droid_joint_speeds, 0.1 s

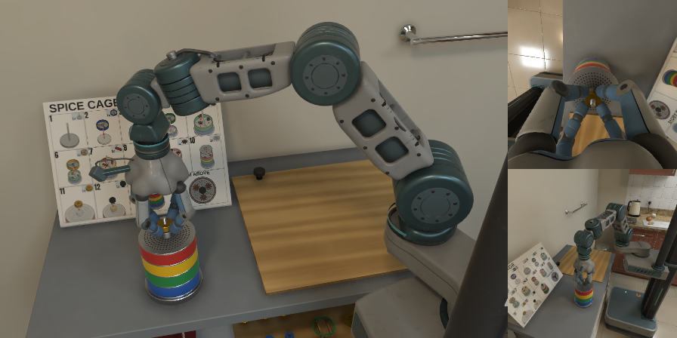R joints -20 -49 35 76 0 69 107, 375 489 169, 0 0 -100, 79 -61 0, 24, tips 0 -20 157, 22 0 157, 0 23 157, -22 0 157. Torso joints 573. Base. Camera -318 449 744, 81 -16 -56, -20 -98 -1

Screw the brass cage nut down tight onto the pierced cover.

[0.00, 0.00, 0.00, 0.00, 0.00, 0.00, 0.00, 0.94, 0.000, 0.000, 0.000, 0.000, 0.000, 0.000, 0.000, 0.000, 0.000, 0.000, 0.000, 0.000, 0.000, 0.000, 0.000, 0.00]
